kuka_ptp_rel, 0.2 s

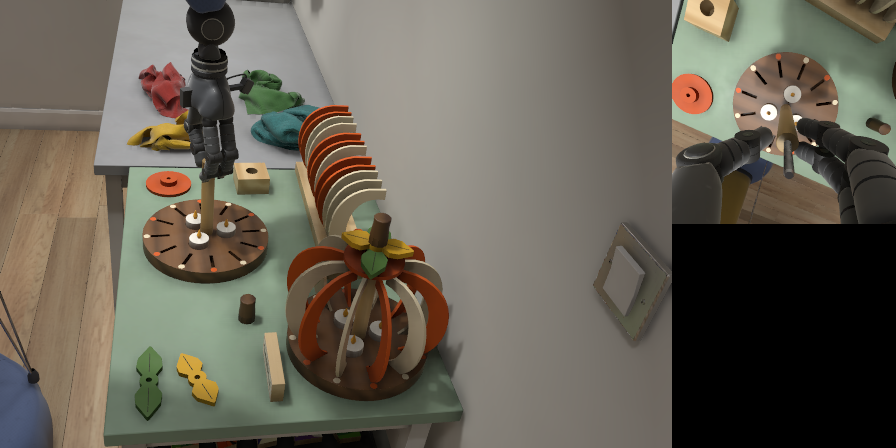R joints 121 22 -130 121 -53 11 -111, 636 -76 182, 0 0 -100, 39 -92 0, 26, tips 0 -25 177, 15 24 178, -15 24 178. Torso joints 690. Base. Camera 580 -1170 830, 23 79 -57, 97 -19 13

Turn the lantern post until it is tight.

PTP_REL {A1 0.90, A2 -0.54, A3 -1.21, A4 0.18, A5 1.37, A6 0.34, A7 -20.25}
GRIP(26.0)
